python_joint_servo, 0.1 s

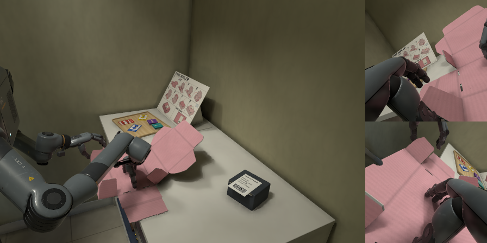R joints 32 46 -44 105 81 -66 -47, 502 -83 17, 2 2 -100, -3 100 2, 95, tips 17 -6 123, 29 104 124, 6 105 124, -18 105 121. L joints -17 35 -55 125 -65 -70 92, 396 120 55, 55 7 -83, -79 -28 -54, 61, tips 16 -7 123, 27 -85 125, 6 -85 125, -16 -85 121. Torso joints 631. Base. Camera 327 -946 681, 39 82 -42, 91 -41 3
right.servo_j([0.554, 0.801, -0.761, 1.832, 1.413, -1.146, -0.824])
right.gripper.move(0.095)
right.move_thumb(0.017, -0.006, 0.123)
right.move_index(0.029, 0.104, 0.124)
right.move_middle(0.006, 0.105, 0.124)
right.move_ring(-0.018, 0.105, 0.121)
left.servo_j([-0.304, 0.605, -0.956, 2.178, -1.134, -1.223, 1.610])
left.gripper.move(0.061)
left.move_thumb(0.016, -0.007, 0.123)
left.move_index(0.027, -0.085, 0.125)
left.move_middle(0.006, -0.085, 0.125)
left.move_ring(-0.016, -0.085, 0.121)
torso.move(0.631)
base.move(0.000, 0.000, 0.000)

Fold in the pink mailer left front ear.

right.servo_j([0.565, 0.784, -0.790, 1.803, 1.391, -1.155, -0.817])
right.gripper.move(0.096)
right.move_index(0.029, 0.105, 0.124)
right.move_middle(0.006, 0.108, 0.126)
left.servo_j([-0.272, 0.582, -0.982, 2.203, -1.112, -1.210, 1.538])
left.gripper.move(0.060)
left.move_thumb(0.017, -0.008, 0.123)
